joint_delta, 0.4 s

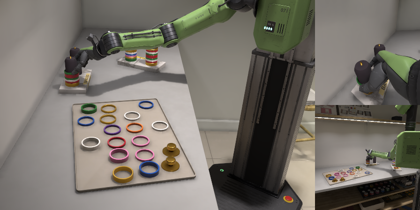R joints 16 53 74 -77 129, 488 -691 891, 57 -37 -74, -55 -84 0, 37, tips 15 10 125, 15 80 126, 6 43 71, -10 40 63. Torso joints 657. Base. Camera 1401 349 1450, -74 -49 -47, -57 82 5

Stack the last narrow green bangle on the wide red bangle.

R498500502499502499m500500500r500500500 B500500500
